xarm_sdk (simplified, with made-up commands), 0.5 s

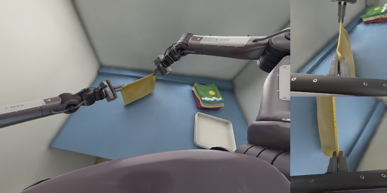R 642 -159 241, 32 40 -86, 82 34 47, 3. L 553 61 236, 53 -77 -35, -82 -34 -46, 3. Base. Camera 129 -11 688, 59 -9 -81, -16 -99 0
right.set_servo_cartesian([641.8, -158.8, 240.8, 151.4, -12.6, 119.4])
right.set_gripper_position(24)
left.set_servo_cartesian([553.1, 61.4, 236.4, -127.1, -54.4, -114.2])
left.set_gripper_position(26)
base.move(0.0, 0.0, 0.0)

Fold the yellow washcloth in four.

right.set_servo_cartesian([597.4, -180.3, 199.3, 150.7, -12.4, 119.1])
right.set_gripper_position(28)
left.set_servo_cartesian([507.5, 43.9, 194.3, -129.1, -52.3, -111.3])
left.set_gripper_position(32)
